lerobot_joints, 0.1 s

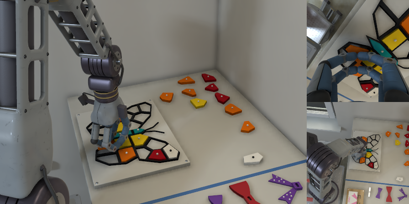R joints -55 13 135 0 32 12, 525 303 835, 0 0 -100, 72 69 0, 0, tips 18 -8 131, 18 7 131, -18 5 130, -18 -7 130. Torso joints 298. Base. Camera 411 -519 1468, 23 82 -52, 95 -30 -5
{"j1.pos": -55.2, "j2.pos": 13.1, "j3.pos": 134.6, "j4.pos": -0.2, "j5.pos": 32.3, "j6.pos": 11.9, "grip.pos": 0, "thumb_x.pos": 18.4, "thumb_y.pos": -8.3, "thumb_z.pos": 130.8, "index_x.pos": 18.4, "index_y.pos": 7.1, "index_z.pos": 131.1, "middle_x.pos": -18.4, "middle_y.pos": 5.3, "middle_z.pos": 129.8, "ring_x.pos": -18.4, "ring_y.pos": -6.8, "ring_z.pos": 129.5, "t1.pos": 298.0, "forward.pos": 0.0, "left.pos": 0.0, "turn_left.pos": 0.0}

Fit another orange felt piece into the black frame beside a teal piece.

{"j1.pos": -55.3, "j2.pos": 13.4, "j3.pos": 134.8, "j4.pos": 0.2, "j5.pos": 31.9, "j6.pos": 11.7, "grip.pos": 0, "thumb_x.pos": 18.4, "thumb_y.pos": -5.5, "thumb_z.pos": 129.0, "index_x.pos": 18.4, "index_y.pos": 1.6, "index_z.pos": 127.7, "middle_x.pos": -18.4, "middle_y.pos": 1.4, "middle_z.pos": 127.6, "ring_x.pos": -18.4, "ring_y.pos": -3.0, "ring_z.pos": 127.5, "t1.pos": 298.0, "forward.pos": 0.0, "left.pos": 0.0, "turn_left.pos": 0.0}
